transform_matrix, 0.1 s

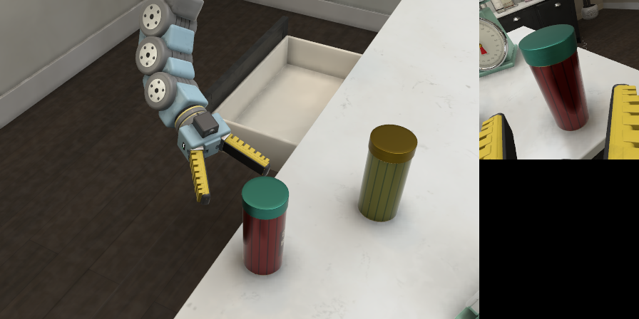R 435 -621 1033, 85 -44 -30, -46 -89 0, 92. Base. Camera 748 -1194 1677, -35 66 -67, 88 47 0
matrix: 0.263 -0.462 0.847 0.435 -0.141 -0.887 -0.441 -0.621 0.955 -0.003 -0.298 1.033; gripper: 0.092
base: 0.000 0.000 0.000

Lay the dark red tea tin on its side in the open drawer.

matrix: 0.264 -0.462 0.846 0.465 -0.140 -0.887 -0.441 -0.637 0.954 -0.002 -0.299 1.023
